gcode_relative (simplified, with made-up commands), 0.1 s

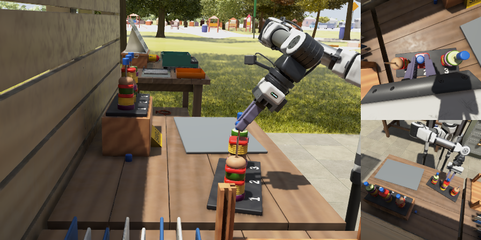R 703 1 159, 53 -25 -81, -42 -91 0, 19. Base. Camera 1153 775 403, -34 -90 -26, -94 34 3

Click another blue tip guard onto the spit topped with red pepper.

G91 G1 X0.0 Y0.0 Z0.0 A0.0 B0.0 C0.0 S39.8
